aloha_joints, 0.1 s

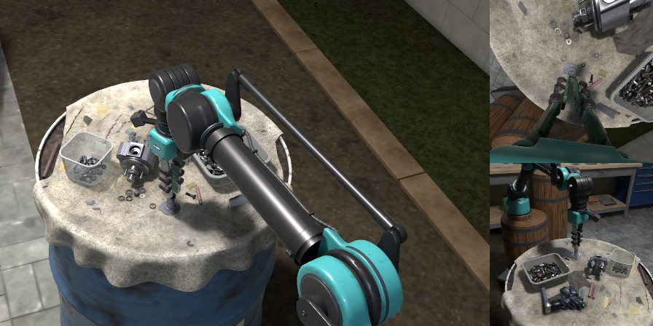R joints -53 51 92 0 90 162, 717 634 72, 0 0 -100, 94 -33 0, 10. Camera -99 260 1009, 70 19 -69, 36 -93 11
[-0.926, 0.891, 1.601, 0.000, 1.568, 2.835, 0.09]

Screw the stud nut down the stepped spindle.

[-0.926, 0.892, 1.600, 0.001, 1.569, 2.826, 0.26]
